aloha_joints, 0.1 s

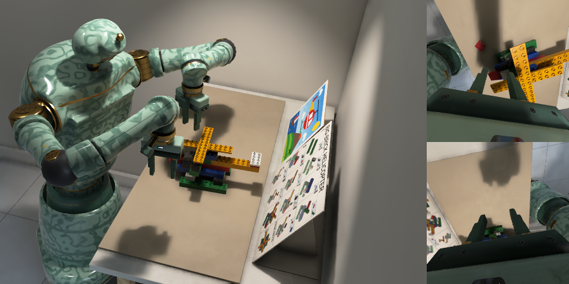R joints 118 29 -76 96 -131 138 84, 527 -119 201, 1 0 -100, -92 -40 -1, 50. L joints 123 40 -79 121 155 -126 28, 434 146 187, 2 -1 -100, 99 -17 2, 43. Torso joints 169. Base. Camera 1162 -914 1084, -41 69 -60, 83 56 7
[2.140, 0.707, -1.382, 2.104, 2.698, -2.200, 0.489, 0.39, 2.059, 0.497, -1.325, 1.675, -2.288, 2.407, 1.468, 0.46, 0.169, 0.000, 0.000, 0.000]

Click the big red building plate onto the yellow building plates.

[1.998, 0.801, -1.277, 2.321, 2.695, -2.231, 0.276, 0.39, 2.064, 0.498, -1.324, 1.676, -2.287, 2.410, 1.468, 0.46, 0.167, 0.000, 0.000, 0.000]
